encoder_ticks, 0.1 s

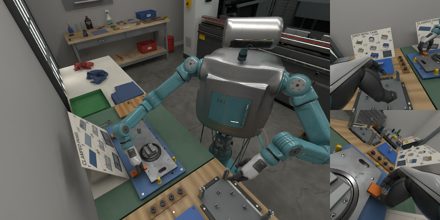R joints 49 38 -30 65 77 -74 -55, 560 -313 48, -1 0 -100, 53 85 0, 24, tips 15 27 124, 23 67 125, 6 66 125. L joints 37 41 -31 126 53 -75 53, 441 113 173, -10 -49 -87, -98 19 1, 37, tips 15 -11 124, 15 -82 126, 6 -44 74. Torso joints 365. Base. Camera 868 83 828, -64 -42 -65, -50 86 -7
2601,2478,1712,2787,2921,1204,1422,24,15,27,124,23,67,125,6,66,125,2467,2519,1690,3482,2652,1195,2653,37,15,-11,124,15,-82,126,6,-44,74,365,0,0,2048

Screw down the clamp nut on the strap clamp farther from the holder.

2680,2436,1688,2645,2970,1110,1205,16,15,32,124,23,63,125,6,61,125,2467,2519,1690,3484,2652,1195,2654,37,15,-11,124,16,-81,126,6,-44,75,365,0,0,2048
